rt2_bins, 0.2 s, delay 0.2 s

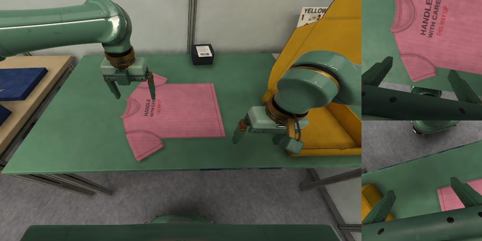R 352 -217 143, 0 0 -100, 2 100 0, 107. L 504 150 174, 0 0 -100, -2 -100 0, 108. Base. Head 0 54. Camera 164 -1 502, 58 0 -81, 0 -100 0

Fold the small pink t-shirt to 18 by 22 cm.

0 147 135 126 128 127 103 32 129 137 126 128 128 103 32 128 128 128 128 128
